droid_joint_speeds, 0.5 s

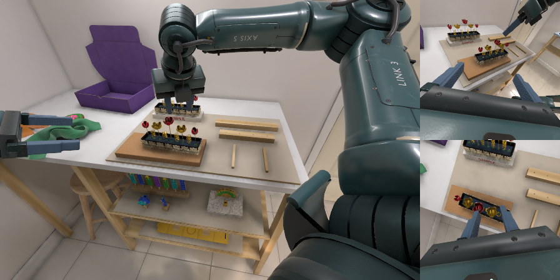R joints 132 47 -115 110 -89 80 75, 499 -227 976, 46 -13 -88, -27 -96 0, 44. L joints 57 20 -25 85 -86 82 -41, 538 28 972, 7 -92 -38, -100 -7 0, 110. Torso joints 242. Base. Head -35 37. Camera 100 -50 1185, 65 -46 -60, -58 -82 0

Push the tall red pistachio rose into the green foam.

[0.36, 0.73, -0.03, 0.56, 0.02, 0.33, -0.17, 0.60, 0.00, 0.00, 0.00, 0.00, 0.00, 0.00, -0.01, 0.00, 0.001, 0.000, 0.000, 0.000, 0.00, 0.00]
